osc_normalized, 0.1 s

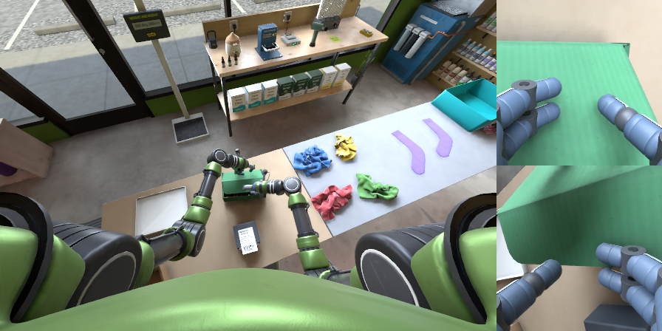R 416 -4 1004, 23 54 -81, 6 -84 -54, 28, tips 0 -23 146, 12 22 146, -12 23 147. L 545 11 962, 17 -28 -95, 3 -96 29, 30, tips 0 24 145, 12 -23 146, -12 -23 147. Base. Head 0 60. Camera 99 0 1805, 50 0 -87, 0 -100 0

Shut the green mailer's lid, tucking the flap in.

[0.001, 0.009, -0.001, -0.001, 0.007, -0.006, 0.54, 0.000, 0.000, 0.000, 0.000, 0.000, 0.000, 0.000, 0.000, 0.000, 0.000, 0.000, 0.000, 0.000, 0.000, 0.000, 0.53, 0.000, 0.000, 0.000, 0.000, 0.000, 0.000, 0.000, 0.000, 0.000, 0.000, 0.000, 0.000, 0.000, 0.000]
